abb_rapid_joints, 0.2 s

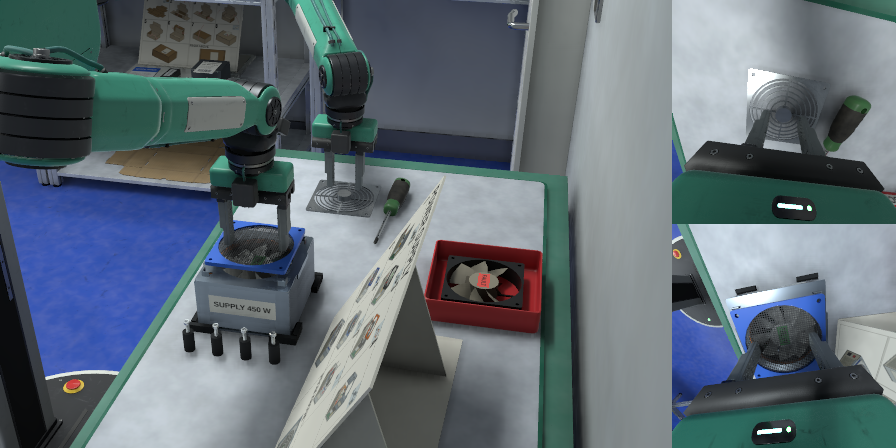R joints 102 35 -115 115 -89 70 -13, 505 -129 127, 0 0 -100, 100 0 0, 73. L joints 84 45 -104 103 81 -74 -30, 562 222 47, 0 0 -100, 100 0 0, 42. Torso joints 681. Base. Camera 860 -1146 795, -19 84 -52, 98 22 0
T_ROB_R: MoveAbsJ [102.1,34.9,-114.6,114.6,-88.6,70.0,-12.8], vmax, fine, tool0;
T_ROB_R: g_MoveTo 72.6;
T_ROB_L: MoveAbsJ [83.8,44.9,-103.5,103.4,81.1,-73.7,-29.5], vmax, fine, tool0;
T_ROB_L: g_MoveTo 41.6;
Set_torso [681.0];
Set_base [0.0,0.0,0.0];

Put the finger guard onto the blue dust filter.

T_ROB_R: MoveAbsJ [101.8,34.9,-114.8,114.5,-89.1,69.6,-12.8], vmax, fine, tool0;
T_ROB_R: g_MoveTo 76.8;
T_ROB_L: MoveAbsJ [83.8,44.9,-103.5,103.3,81.1,-73.6,-29.5], vmax, fine, tool0;
Set_base [0.0,0.1,0.0];
